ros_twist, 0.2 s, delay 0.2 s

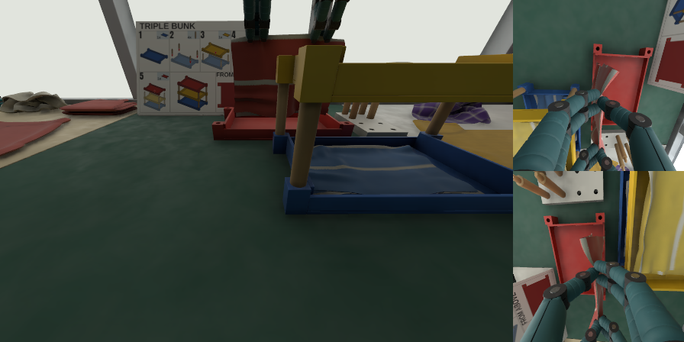R 557 -110 196, 9 0 -100, -100 -1 -9, 0, tips 0 -8 147, 12 2 147, -12 4 148. L 557 -1 197, 9 0 -100, 100 0 9, 0, tips 0 7 147, 12 -6 148, -12 -4 147. Base. Head 0 32. Camera 187 0 146, 85 0 -53, 0 -100 0

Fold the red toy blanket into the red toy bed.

right_twist: {linear: {x: -0.014, y: 0.001, z: -0.066}, angular: {x: 0.00, y: 0.02, z: 0.01}}
right_gripper: {position: 0.000}
right_thumb: {thumb_x: 0.000, thumb_y: 0.000, thumb_z: 0.000}
right_index: {index_x: 0.000, index_y: 0.000, index_z: 0.000}
right_middle: {middle_x: 0.000, middle_y: 0.000, middle_z: 0.000}
left_twist: {linear: {x: -0.014, y: 0.002, z: -0.065}, angular: {x: 0.00, y: 0.06, z: 0.00}}
left_gripper: {position: 0.000}
left_thumb: {thumb_x: 0.000, thumb_y: 0.000, thumb_z: 0.000}
left_index: {index_x: 0.000, index_y: 0.000, index_z: 0.000}
left_middle: {middle_x: 0.000, middle_y: 0.000, middle_z: 0.000}
cmd_vel: {linear: {x: 0.000, y: 0.000}, angular: {z: 0.00}}
head: {pan: 0.00, tilt: 0.00}
